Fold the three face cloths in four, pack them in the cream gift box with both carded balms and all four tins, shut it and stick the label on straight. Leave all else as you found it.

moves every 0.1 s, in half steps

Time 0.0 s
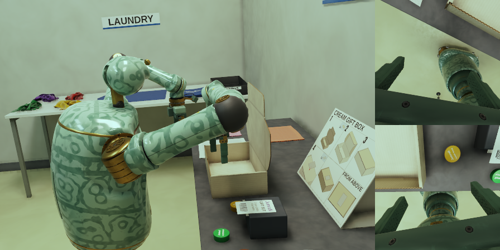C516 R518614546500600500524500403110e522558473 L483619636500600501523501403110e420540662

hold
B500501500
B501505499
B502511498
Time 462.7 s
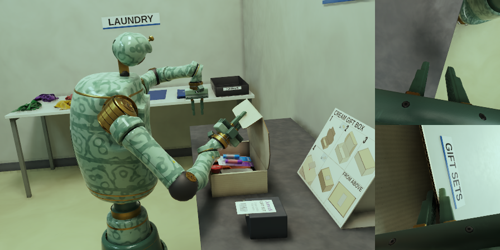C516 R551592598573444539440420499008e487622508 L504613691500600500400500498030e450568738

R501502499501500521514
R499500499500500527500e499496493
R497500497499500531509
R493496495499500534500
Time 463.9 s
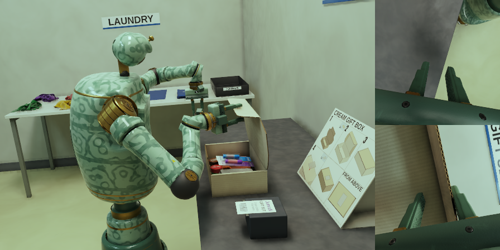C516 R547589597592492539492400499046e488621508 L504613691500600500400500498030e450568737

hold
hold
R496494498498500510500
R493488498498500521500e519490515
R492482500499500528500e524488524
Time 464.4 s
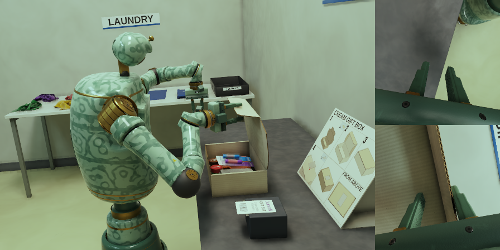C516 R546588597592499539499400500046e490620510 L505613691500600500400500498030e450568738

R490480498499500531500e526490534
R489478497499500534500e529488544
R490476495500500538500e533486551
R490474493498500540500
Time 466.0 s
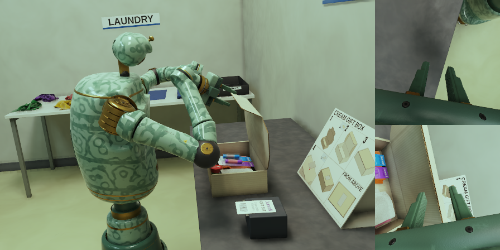C516 R537574589579547538551414501040e506602522 L504613691500600500400500498030e450568738

B478501498
B469501497
B472501498
B486500499
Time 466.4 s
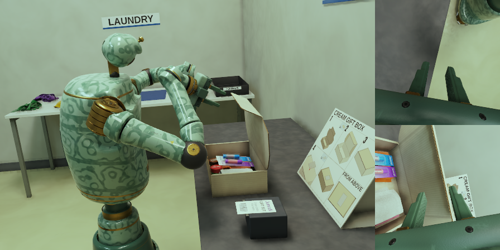C516 R525573589580547538550414501040e495602522 L493613690501600500400501498030e440568737

hold
hold
hold
hold
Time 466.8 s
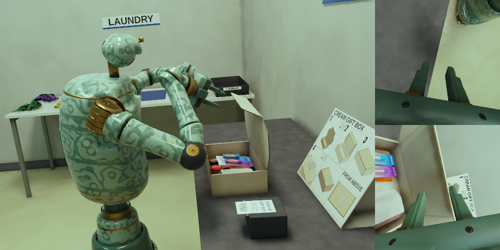C516 R526574588579547538551414501040e495602521 L495614690500600500400500499030e440568737

hold
hold
hold
hold
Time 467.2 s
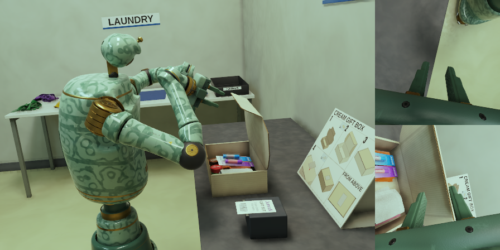C516 R526574588579547538551414501040e495602521 L494614690500600500400500498030e440568737

hold
R499502479502498509500e496484466 L514492498497500500500
R500506459503498519500e491470435 L531486498492500500500
R502506446506498524500 L540482496489500500500
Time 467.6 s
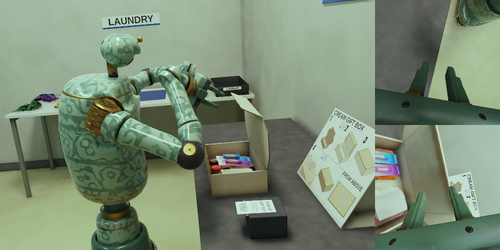C516 R525574584576552539556417500040e494599515 L497612690500600497400500498030e442568737

R501506445506498527497 L541482495489500500500
R504508445506498527500 L543482493489500500500
R505510444507496529500 L546482493489500500500
R508512438507496531500e472500452 L550480492489500500500
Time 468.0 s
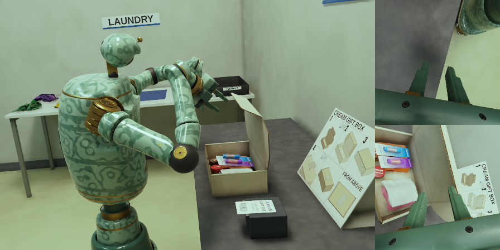C516 R526576573564563544571430497037e489597502 L506608689500599488400500498030e448567735

R510512434506496533500e472498455 L554478491486500499500
R513516434507496534500e472496458 L558478490485498498500
R516518431509496533500e471496459 L561478487482498498500
R526520425509496533500e473498465 L564476481479500498500
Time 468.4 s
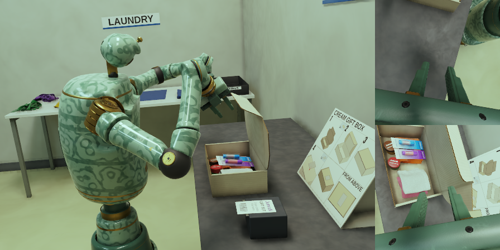C516 R529579559545574550586450496037e483597493 L519604687500597477400500498030e456566732

R534524419509496533497e477498472 L563474474477500499500
R543528420510496532500e485494481 L564476469477500499500
R550530427510496529500e496490490 L564476466476500498500
R552528444510498529500e511484503 L562478467476500498500
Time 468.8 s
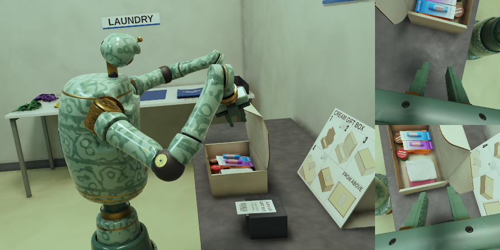C516 R538585542525578557596471497034e479596489 L532599680500592461400500499030e466566726

R553524460509498527500e522478515 L562480470479498498500
R553520478506496524500e533472527 L563482471479498498500
R553518492505496520500 L561484474479500498503
R552516504504496516500 L559488476480500499500
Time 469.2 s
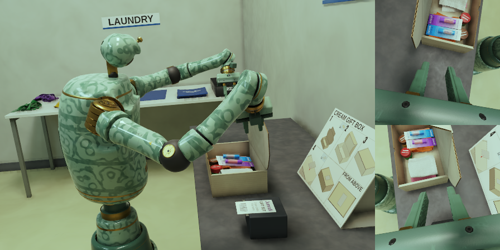C516 R549590536509577563599490499034e486590494 L546595674501585447400500498033e477566718

R554514505501496513500e537460540 L556488478483500499500
R554512505500496511500 L556488478485500498500
R551508505501498510500 L550490481485498498500
R532504506 L532494487490498498500
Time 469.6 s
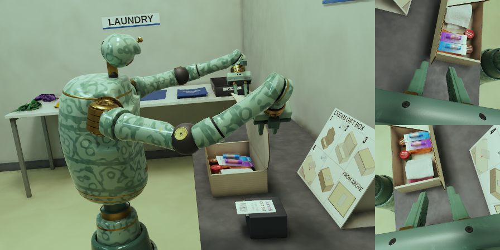C516 R560593537499576565600500502034e494581503 L557593670501578437400500498033e486566707

hold
R499498501
hold
hold
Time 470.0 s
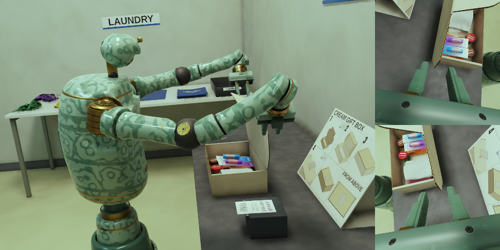C516 R561593537499576565600500502034e495580505 L559593669501577436400500498033e487566706

hold
L499500501
R499498501 L499500501
hold
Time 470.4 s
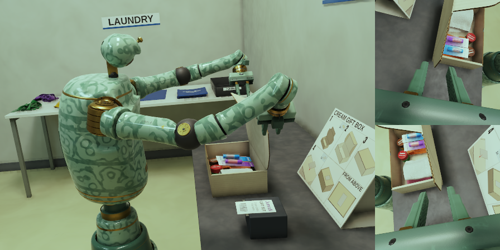C516 R561593537499576564600500501034e495580505 L559593669502577436400500498033e487566706

hold
R500500500
hold
R498504504500500500497 L499504496e503514497
R498514513 L499514487e503524497
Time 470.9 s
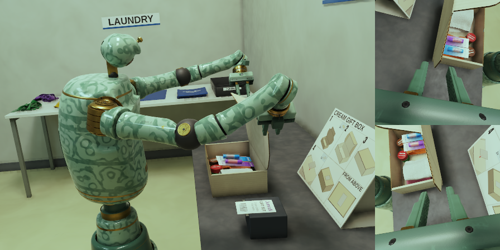C516 R561594538499576565600500501031e495580506 L559594669502577436400500498033e488567705

R498526521499500501497 L499526479500500500495e501530499
R497532527 L498530472e503526500
R497534530500500500497 L498532469499500501494e501522499
R499534531 L500534470
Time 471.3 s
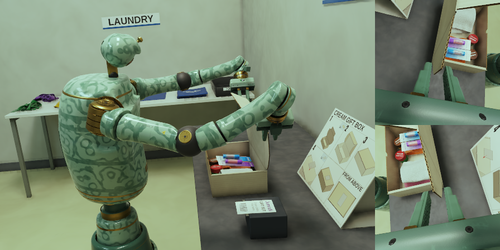C516 R561601544499577564600500501025e495586507 L559601663501577436400500498021e488573705

R499532528500498500497 L500532473500500500494
R498528524 L500528476
R496518517500500500497 L499520482
R497508508
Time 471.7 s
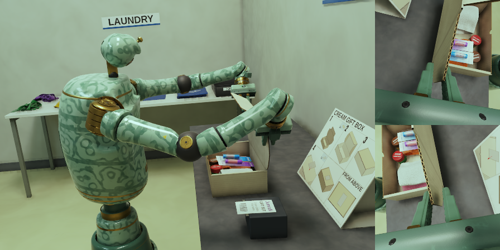C516 R561606548498577564600500502019e494591509 L559606658501577436400500498015e488576704

R499500501500500500497
L497498500
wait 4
R499498499
hold
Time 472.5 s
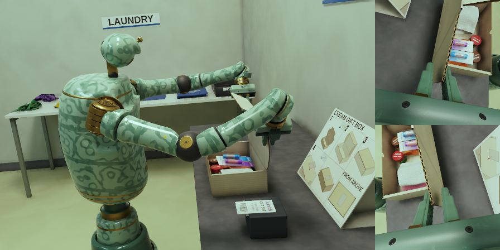C516 R561606548498577564600500502016e494591509 L559606658501577436400500498015e488576705

hold
hold
R497498500500500500496 L497498500500500500496
hold
R497500500500500500497 L499498499500500500497
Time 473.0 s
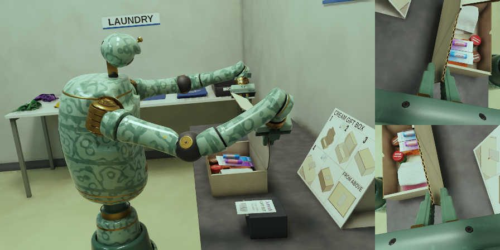C516 R561606548498577564600500502012e494591509 L559606658501577436400500498011e488576705

hold
R500500500500500500497 L500498500500500500497
R500498500
L499498501500500500497
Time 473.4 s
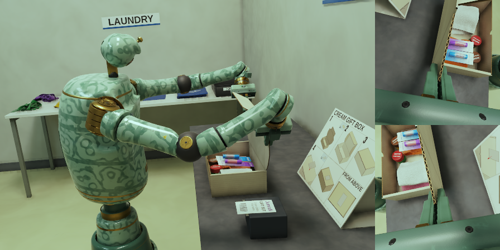C516 R561606548498577564600500502003e494591509 L559606658501577436400500498003e488576704

hold
hold
L497498500500502500506
hold
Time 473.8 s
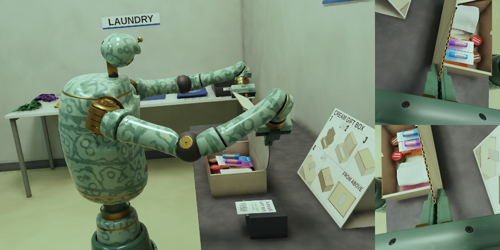C516 R561606548498577564600500502003e494591509 L559606658501577436400500498002e488576704

L497498500500500500500
hold
hold
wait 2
R494498500500508500500 L494500500500494500500
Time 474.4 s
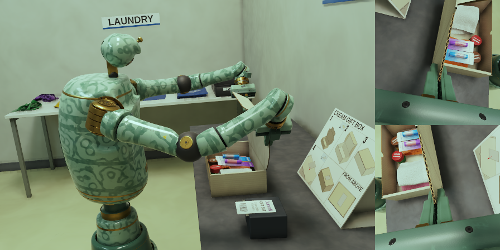C516 R561606548498577564600500502003e494591509 L559606658501577436400500498003e488576705

R490498501501514499500 L492500500500486500500
R487498501501518499500 L489500500500482500500
R487498501501518499500 L489500500500482500500
R489500502500518500500 L489500500500482500500
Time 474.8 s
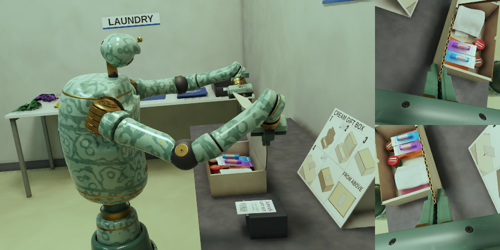C516 R559606548507577564600499490003e490596504 L558606658509577437401501487003e484578710

R489500502500520500500 L487500501500480500500
R487500504501520499500 L486502499499480501500
R487500504501522499500 L487502498499480501500
R487500504500522500500 L487502498499478501500
